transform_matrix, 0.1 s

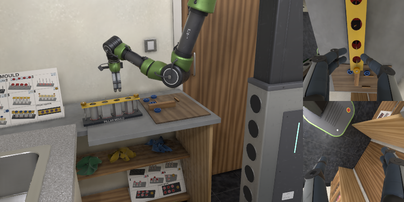R 179 -159 904, 26 16 -95, 72 62 30, 126, tips 0 -75 146, 12 74 147, -12 74 147. L 443 568 1035, -2 0 -100, 100 4 -2, 33, tips 0 26 146, 12 -24 147, -12 -24 147. Base. Camera -814 583 1384, 93 -14 -33, -17 -98 -6
right matrix: -0.638 0.724 0.262 0.179 0.768 0.620 0.160 -0.159 -0.046 0.304 -0.951 0.904; gripper: 0.126; thumb: 0.000 -0.075 0.146; index: 0.012 0.074 0.147; middle: -0.012 0.074 0.147
left matrix: -0.037 0.999 -0.018 0.443 0.999 0.037 -0.003 0.568 -0.002 -0.018 -1.000 1.035; gripper: 0.033; thumb: 0.000 0.026 0.146; index: 0.012 -0.024 0.147; middle: -0.012 -0.024 0.147
base: 0.000 0.000 0.000

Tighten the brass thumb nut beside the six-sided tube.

right matrix: -0.638 0.724 0.262 0.179 0.768 0.619 0.162 -0.159 -0.046 0.305 -0.951 0.904
left matrix: -0.228 0.974 -0.013 0.457 0.974 0.228 -0.006 0.514 -0.003 -0.014 -1.000 1.018
